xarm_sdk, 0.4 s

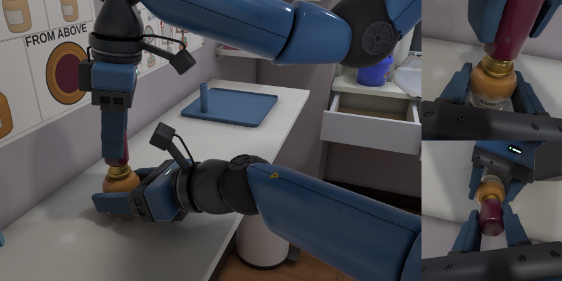R 537 125 118, 12 8 -99, -60 80 0, 35. L 546 126 32, 95 11 -29, 12 -99 0, 59. Base. Camera 173 467 358, 46 -77 -45, -86 -51 -1
right.set_servo_cartesian([537.4, 125.4, 118.0, -179.7, 8.2, -143.2])
right.set_gripper_position(317)
left.set_servo_cartesian([546.5, 126.1, 32.1, -179.7, -73.0, 6.4])
left.set_gripper_position(536)
base.move(0.0, 0.0, 0.0)

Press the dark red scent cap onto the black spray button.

right.set_servo_cartesian([537.2, 125.1, 105.1, -179.7, 8.2, -143.2])
right.set_gripper_position(227)
left.set_servo_cartesian([546.6, 126.0, 32.1, -179.6, -72.9, 6.3])
left.set_gripper_position(447)
base.move(0.1, 0.0, 0.0)
